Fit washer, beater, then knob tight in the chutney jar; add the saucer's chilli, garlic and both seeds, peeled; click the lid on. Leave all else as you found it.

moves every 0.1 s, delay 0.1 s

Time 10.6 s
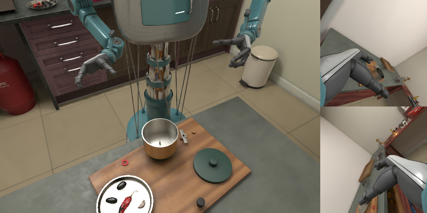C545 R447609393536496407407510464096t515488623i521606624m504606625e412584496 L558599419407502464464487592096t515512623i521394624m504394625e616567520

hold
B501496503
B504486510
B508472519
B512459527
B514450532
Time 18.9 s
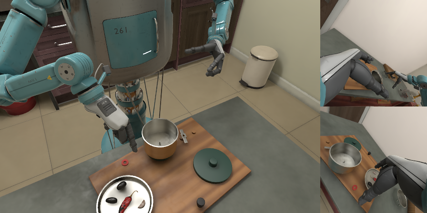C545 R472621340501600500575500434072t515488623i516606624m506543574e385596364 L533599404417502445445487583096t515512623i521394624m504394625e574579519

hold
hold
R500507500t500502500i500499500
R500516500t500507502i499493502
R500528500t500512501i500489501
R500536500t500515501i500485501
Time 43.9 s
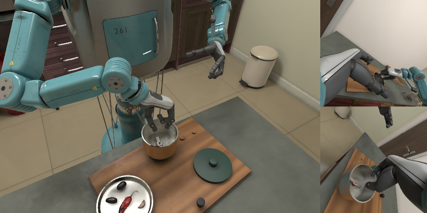C545 R502626354505598480596500527012t515527624i515566625m507544574e407593355 L535602402420506440440490579096t515512623i521394624m504394625e572584519

L506523481503489490500e470541493
L500524478504491490500e465545487
L492523476505494491500e465543481
L486519475506497492500e467538476
L482514477505500493500e470532474
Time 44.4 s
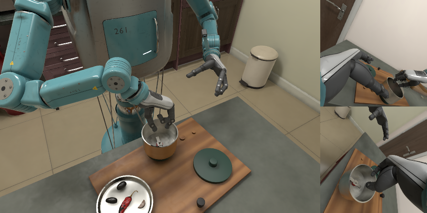C545 R502626354505598480596500527012t515527624i515566625m507544574e407593355 L537614391434523429426498567096t515512623i521394624m504394625e556605514

L481509480504502494500e475525476
L484506485503502496500e481518481
L489503490502502497500e488510487
L495501496
hold
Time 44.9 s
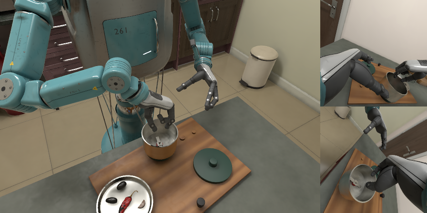C545 R502626354505598480596500527012t515527624i515566625m507544574e407593355 L529620381435534432428500569096t515512623i521394624m504394625e544617503

hold
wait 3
Lt500502499i500497498m500499499
Lt500509496i500489495m500493497
Lt500517491i500482489m500486492
Lt500519487i500479485m500480486
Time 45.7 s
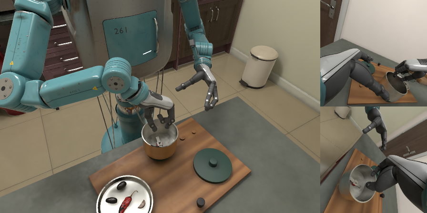C545 R502626354505598480596500527012t515527624i515566625m507544574e407593355 L528620381435534432428500569096t515517621i521390622m504390623e543617502

Lt500515488m500486489
Lt501509491i500491491m500491492
Lt499504495m500494495
Li500498498m500496497
Lt500501499
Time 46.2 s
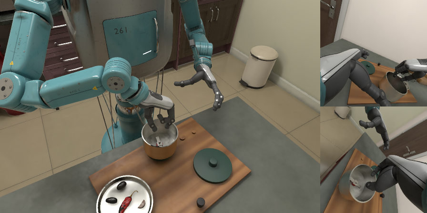C545 R502626354505598480596500527012t515527624i515566625m507544574e407593355 L528620381435534432428500569096t515536607i521371607m504371609e543617502

Rt500498501i500504501m499500503
Rt500487502i500515502m499499516
Rt500473501i502526501m497522541
Rt500466498i506531498m499545546
Rt500472496i506523497m499554532
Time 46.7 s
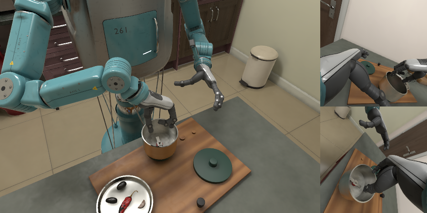C545 R502626354505598480596500527044t515510627i516586627m505551604e407593355 L528620381435534432428500569096t515536606i521370607m504370608e543617502

Rt500484497i506514498m502543512
Ri504507499m502525502
hold
Rm501504499
Rt500501500i500498500m500499499 Lt500499502i500502502m500502502
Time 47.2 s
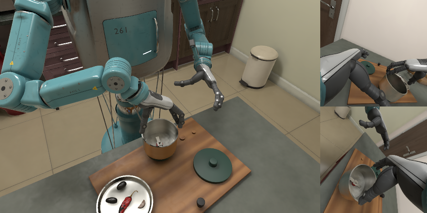C545 R502626354505598480596500527096t515488623i524605624m506606626e407593355 L528620381435534432428500569096t515536606i521370607m504370608e543617502

R503498496501502499500t500507502i500493501m500493500 L497504497t500495505i500505505m500505505
R506495490501505499500t500512501i500489500m500488500 L493510492m500505505
R511495481502510500500t500515501i500492499m500488500 L488518487t500495504i500506504m500506504
R515498474503514500500t500511500m500489500 L484523483t500497503i500504503m500504503
R518499471504516499500t500510500i500494499m500488500 L481524480t500497502
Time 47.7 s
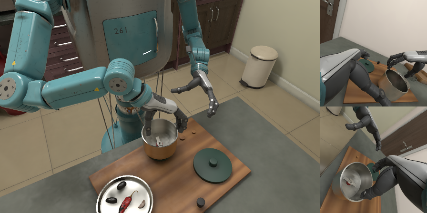C545 R505624348504598482599499516076t515502625i524592626m506594625e409593354 L524625377435534432428500569096t515531611i521377612m504376614e540619500

R518500470504517499500t500511500i500489500m500488500 L480523479t500499500i500501500m500501500
R518503470504517499500t500511500i500487500m500488500 L480520479t500495502i500505502m500503501
R518504470503517499500t500510500i500488500m500488500 L480516479t500499501i500500501m500501500
R517507470503516499500t500509500i500489500m500495500 L479512478t500498502i500502502m500502501
R517510470503516499500t500507500i500495500m500495500 L479509479t500493504i500506503m500504501
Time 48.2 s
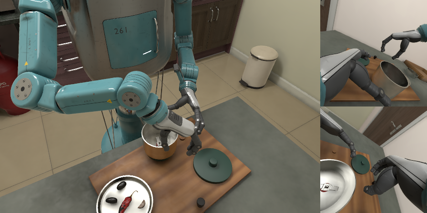C545 R515625332500599489599498485045t515516625i524577625m506575626e421592354 L513636366435534432428500569096t516527614i521379615m504379615e529625489

R517512470503516499500t500502500i500496500m500497500 L480507480t500503499i500499499m500499500
R518514470503517499500i500499500m500499500 L482505481t500503498
R518516470503517499500t500504499i500496500m500497499 L485504483
R518517470503516499500t500501500i500499500m500499500 L487503487
R517519472503515499500t500506499i500498499m500497499 L492502492
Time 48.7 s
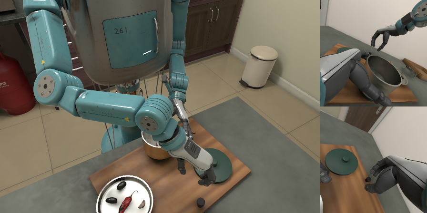C545 R524633316499600497589499455034t515522624i524570625m506572625e435591356 L504639355435534432428500569096t516528614i521379614m504378615e519626478

R515519475502514499500t500500501i500501500m501500500
R510518483501510499500t500499500
R505515492t500498500
R501510497499501500500m500501500
hold
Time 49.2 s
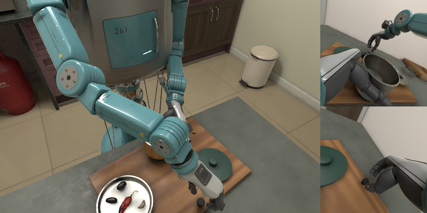C545 R529642307500600500580500440034t515522624i524571625m507571625e449586360 L502640354435534432428500569096t515528614i521378614m504378615e517626476

hold
hold
hold
R500505501
R500510501
R500513501
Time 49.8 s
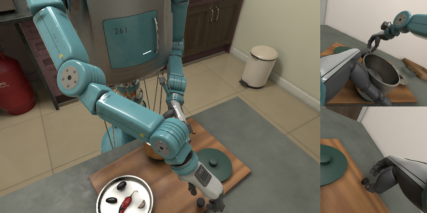C545 R529643307500600500580500440034t515522624i524571625m507572625e450586360 L502640354435534432428500569096t515528614i521378614m504378615e517626476

R500514501
R500513501
R500509500
R500505500
hold
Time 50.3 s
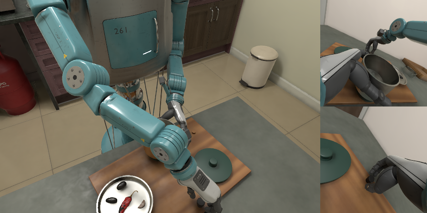C545 R529650307500600500580500440034t515522624i524571625m507572625e452587362 L502640354435534432428500569096t515528614i521378614m504378615e517626476

hold
Rt500503500i500497500m500498500 Lt500497502i500502502m500503502
Rt500505500i500495500m500496500 Lt500495504i500504504m500505504
Rm500496500 Lt500495503i500505504
Rt500504500i500495500m500496500 Lt500499500i500507504m500505503
Rt500504500i500495500m500496500 Lt500503497i500508504m500506503
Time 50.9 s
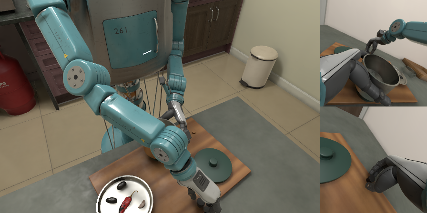C545 R529650308500600500580500440027t515526624i524567625m507569625e452587362 L502640354435534432428500569096t515525616i521382617m504382619e517626476

Rt500504500i500495500m500496500 Lt500503498i500507504m500505503
Rt500504500i500495500m500496500 Lm500504503
Rt500501500i500497500m500496500 Li500504503m500504503
Rt500499500i500500499m500495500 Li500499500m500505503
Rt501506499i500497499m499499500 Li500500499m500506502
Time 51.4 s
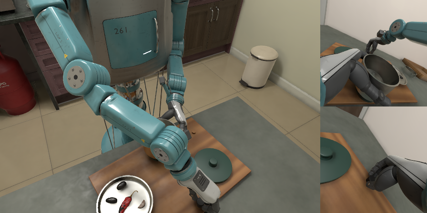C545 R529650307500600500580500440018t515529625i524561626m507563625e452587362 L502640354435534432428500569096t515527614i521389622m504389623e517626476

Rt502517495i499493498m499496498 L499500500m500506501
Rt502521493i499491497m499494496 Lm500505501
Rt501518494i498491497m500493496 Lm500506500
Rt501517494i498489496m500491496 Lm500505500
Lt500499500i500502501m500499500
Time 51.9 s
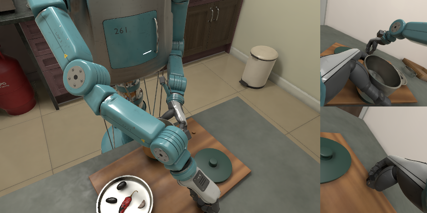C545 R529650307500600500580500440014t515532624i524561625m506563625e452587362 L503639354435534432428500569096t515528614i521389622m504397625e517626476

Rt502518494 Lt500491504i500511504m500502500
Rt502519494 Lt501483507i500517505m500506501
Lt501478509i499521506m500511501
Rt502520493i498489496m499490496 Lm500511501
Lt500483505
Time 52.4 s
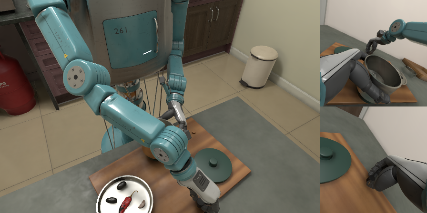C545 R529650308500600500580500440014t515532624i524560625m506563625e452587362 L502639354435534432428500569096t516521618i521394624m504398625e517626476

Rt502521492i497488496 L500501500t499484504
Rm500490496 Lt497484504i499519505
Rt502522492
Ri498487496m500489496 L501501499
Ri498487495 Lt496485504
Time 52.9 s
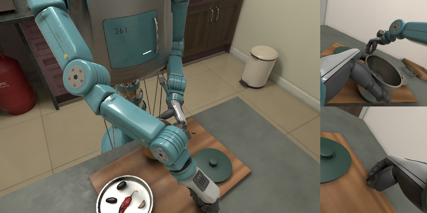C545 R529650308500600500580500440014t515532624i524560625m506563625e452587362 L502640354435534432428501569096t517520619i521393624m504399626e517626476

R500499500t503523491
R499492500500499500500t503524491i497487495m500488495
R498484502500498500500
R494477508501493500500 Lt496485504
R490474515501488500500e470506487
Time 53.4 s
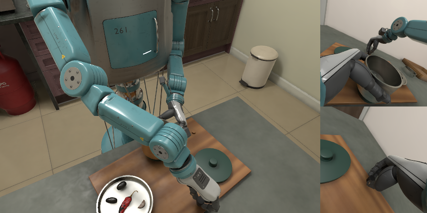C545 R529647308500600499581500441014t515532624i524559625m506562625e450588361 L502640354435534432428501569096t516521619i521393624m504399626e517626476

R486475520500485500500
R485478523500483500500 Lt496486503m501511501
R485478523501482500500
R485479522501482500500
R485481522501483500500
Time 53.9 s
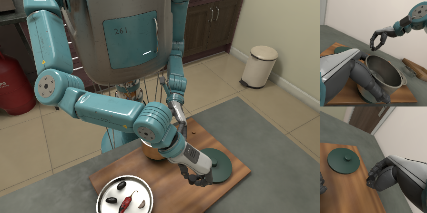C545 R522633318500600499594499466014t515532624i524560625m507562625e434591356 L502640354435534432428500569096t515521619i522394624m505399626e517627476

R485483523501483501500
R485485523501482501500
R485488522501482500500 Lt496488503i499520505
R485490522501482500500
R485492522500482500500
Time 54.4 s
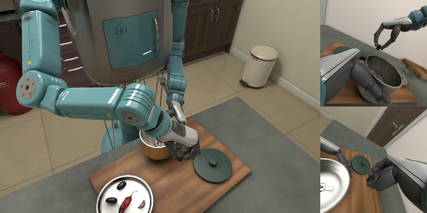C545 R514625331500600500600500497014t515532624i524560625m507562625e424591353 L503640354435534432428500569096t515521619i522394624m505399626e517627476

R486495522500483500500
R486497522501483500500
R485498522501483501500
R485499522501483500500 Lt497489502
R486502521501483500500
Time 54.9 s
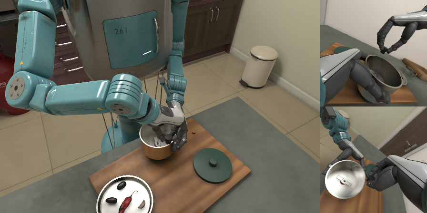C545 R506622343500600500595500530014t515532624i524560625m507562625e418591353 L503640354435534432428500569096t515521619i522394624m505399626e517627476

R487504519500484500500
R490509516500488501500
R492514512500491501500
R495520507501495500500
R498524503501498500500
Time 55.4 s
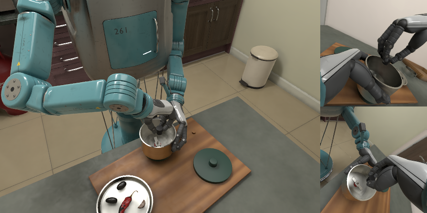C545 R500626352500600500585500553014t515532624i524560625m507562625e414593354 L503640354435534432427500569096t515522618i522395625m505400626e517627476

R499523501
R500519500500496500500
R500511500499478500500
R500504500499459500500
R501500499500451500500
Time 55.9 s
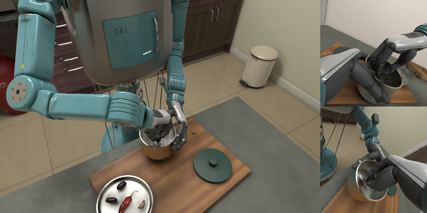C545 R499636353500600500575500566014t515532624i524560625m507562625e416596356 L503640354435534432427500569096t515522618i522395625m505400626e517627476

R501499500500449500500
R500499501500448500500e548473497 Lt498489503m499510501
R500500501500448500500e546464497
R500500499500448500500e544463501
R500499499499449500500e541470506
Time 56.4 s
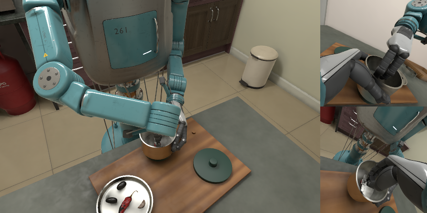C545 R499636354500600501490499600014t515532624i524560625m507562625e441583353 L503640354435534432428500569096t515522618i522395625m505400627e517626476

R500499500499449500500e535475509
R500500500500449500500
R500501499500448500500
R500501500500452500500t504524491i497486495
R500500500500470500500
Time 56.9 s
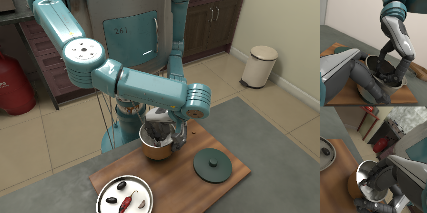C545 R499636353500600500412500548014t515532624i524560625m507562625e457571358 L503640354435534432428501569096t515522618i522395625m505400627e517627476

hold
hold
hold
R500504501500500500500
R500508502
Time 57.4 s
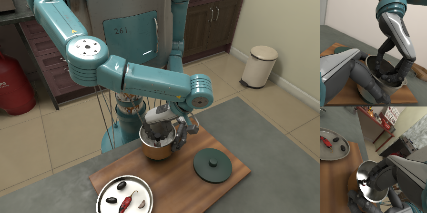C545 R499636353500600500403500524014t515532624i523560625m507562625e458571358 L503640354435534432428501569096t515522618i522395625m505400627e517627476

R500510501
R500509500
R500508500
R500507501500504500500
R500505501500522500500
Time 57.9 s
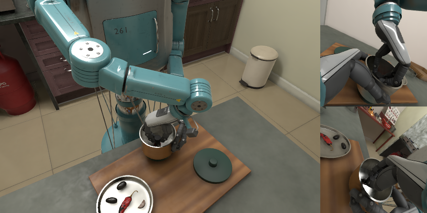C545 R499640353500600500403500524014t515532624i523560625m507562625e459573359 L503640354435534432428501569096t515522618i522395625m505400627e517627476

R500502501500542499500
R500503501500552499500e485507492
R500503501501554500500t501524491i498485494
R500502500501554500500
R500502500500555499500e456511481
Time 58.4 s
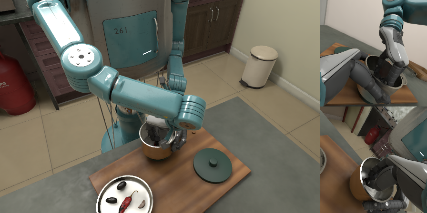C545 R499641353500600500442500582014t516532624i523560625m507561625e453576357 L503640354435534432428501569096t515522618i522395625m505400627e517627476

R500502500500555499500
R500502500500555499500 L499501500t499488503i498518504
R500502500500554500500e444511490
R500502500501554500500
R500502499501555499500
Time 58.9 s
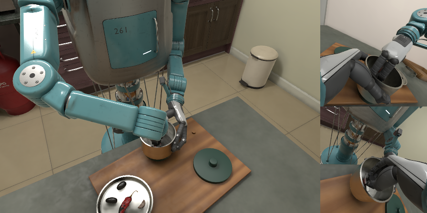C545 R499641354499600499538501593014t515532624i524559625m507562625e427582349 L503640354435534432428501569096t516522618i522395624m505400627e517627476

R500502499500554499500
R499502500500551499500
R499503500500547500500
R499503500500545500500
R499502500500545500500e489519513
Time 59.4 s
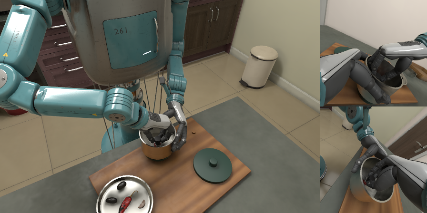C545 R499641354499600500597501523014t515532624i524559625m507562625e405584349 L503640354435534432428501569096t516522618i522395624m504400627e517627476

R499502500500547499500
R499502499500550499500
R500502499500553500500
R500502499500555500500
R499502499499555500500e539527521
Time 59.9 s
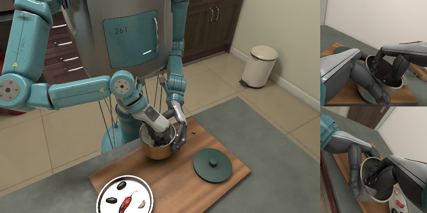C545 R499641354500600501579500439014t514532624i524559625m507562625e407597358 L503640354435534432428501569096t516522618i522395624m504401627e517626476

R499502499499555500500
R499502499500551501500
R499502500500540501500e536509518
R501502502500529500500e527483489
R500502502500524500500e526454464
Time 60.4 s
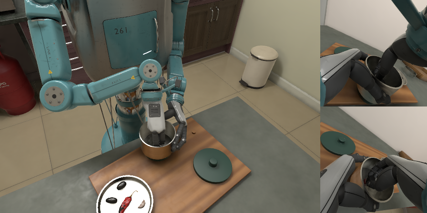C545 R499641354500600500500500400014t514532624i524559625m507562625e428608369 L502640354435534432428501569096t516522618i522395624m504401627e517627476

R499502500500524501500t505524492e527447464
R498502500501519501500e520464481
R498501500
hold
hold
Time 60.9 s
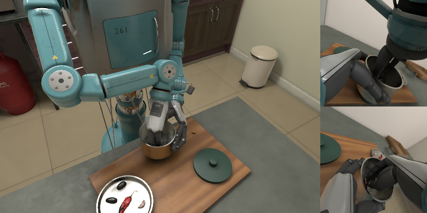C545 R499641354500600500467500406014t514532624i524559625m507562625e438589356 L502640354435534432428501569096t516522618i522395625m504401627e517626476

R499502500t504517494i498490496m499492496
Rt501505499i499497499m500497499
Rt500499500i500501500m500501500
Rt500499500i500501500m500502500
Rt500498500i500502500m500502500
Rt500498500i500502500m500502500
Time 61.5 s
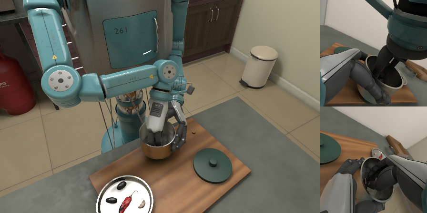C545 R499641354500600500467500406017t514530625i525561625m507564625e438589356 L502640354435534432428501569096t516522618i522395625m504401627e517626476

Rt500495500i500507500m500506500
Ri499507500m500505500
Rt501498500m500502500
Ri499502500
R500499499499495500500e498494495
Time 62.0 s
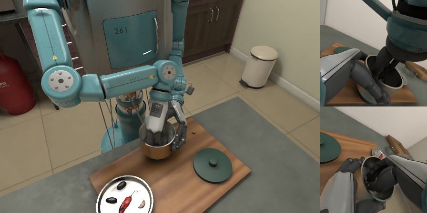C545 R499642354500600500467500406028t514525625i524568625m507568625e438590357 L502640354435534432428501569096t516522618i522395625m504401627e517626476

R500499499500476500500i500499500e487480483 Lt497488503i499519504
R500500499500457500500m500501501
R499500500500448500500
R499500500501446500500
R499500500501445500500
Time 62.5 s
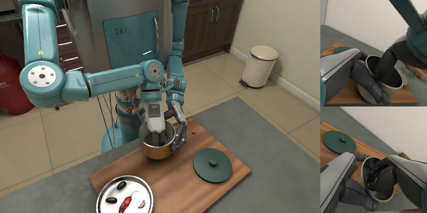C545 R499642354500600499519499402027t515526625i524568625m506568625e428582349 L502640354435534432428501569096t515523618i522395624m504401627e517627476

R500500500500445500500e460473488
R500499500500445500500
R500499500501447500500m500502500
R500499500501455499500e493467493
R501499500501462499500
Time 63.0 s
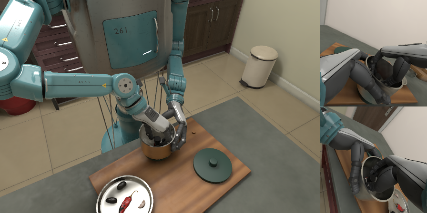C545 R498642354498600499593501463027t515526625i524568625m506568626e410568343 L502640354435534432428501569096t515523617i522395624m505401627e517627476

R501499501501466500500
R501499499501472500500e524462498
R501499497500479499500
R502499498500483499500e504500500
R502500500500483500500
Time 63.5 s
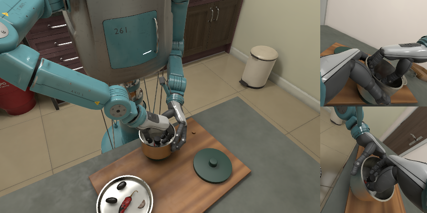C545 R498642354500600500598500519027t515526625i524568625m506569626e418550341 L502640354435534432428501569096t515523617i522395624m505401627e517626476

R501500501500482500500m500501500e489529501
R501499501500482500500
R501500501500472501500e501535505
R501500501500459501500
R500501501501450501500m500502500
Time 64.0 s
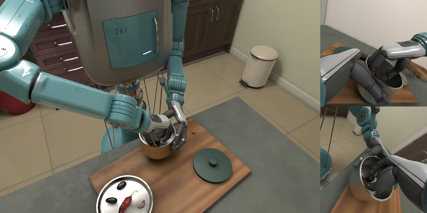C545 R499641353500600499584501554027t515526625i524568625m506567625e415564342 L503640354435534432428501569096t515523617i522395625m505401627e517627476

R500500501500446500500
R500500501500446500500
R500500501500446501500
R500500501500445501500m500501500e556498520
R500500501499445501500
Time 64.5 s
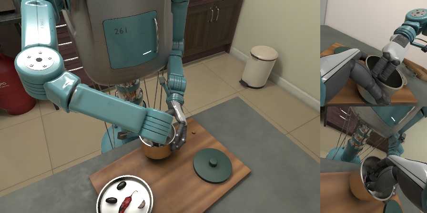C545 R499641353501600500504500600027t515526625i524568625m506569625e438572348 L502640354435534432428501569096t515523617i522395625m505401627e517627476

R500500500499446501500
R499500500499446501500
R499500500499446501500e522502516
R499500500499446501500e512506510
R500501501499460501500 Lt499488504i498519504m500508500
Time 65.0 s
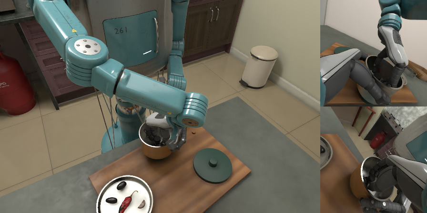C545 R499641353501600501418501557028t515526625i524568625m506569625e458571358 L502640354435534432428501569096t515523617i522395625m505401627e517626476

R500500500499481501500m501500500
hold
Rt500502500
Rt500506500i500495500m500495500
hold
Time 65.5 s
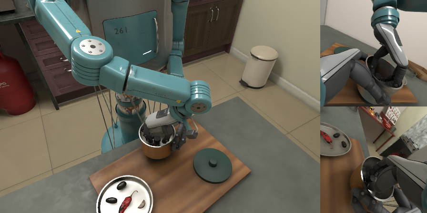C545 R499641354500600501403500523027t515526625i524568625m507569625e459571360 L502640354435534432428501569096t515523617i522396625m505401627e517627476

Rt500505500i500495500m499495500
Rt500505500i500499500m499500500
Rt501506498i500497499m499497499
Rt502515495i499493498m500493497
Rt502523491i498488496m500488495
Rt502524490i498487496m500488495
R499500500500514500500t502524490m499488495
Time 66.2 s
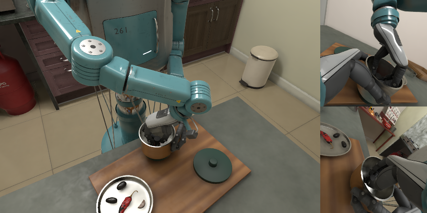C545 R499641354500600500403500523015t515533624i524563625m506564625e459571360 L502640354435534432428501569096t516523617i522396625m505401627e517627476

R499500500500536500500
R499500500500549500500
R500500500500553500500i497488496
R500500500500554500500
R500500500500553500500e460508481
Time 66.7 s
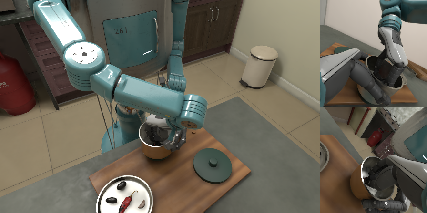C545 R499642353500600500437500577014t515533624i524562625m506563625e454575357 L502640354435534432428501569096t515523617i522396625m505402627e517627476

R500500501500553500500
R500500501500554500500
R500500500500554499500e445508488
R501500500500553499500
R501500500500553499500
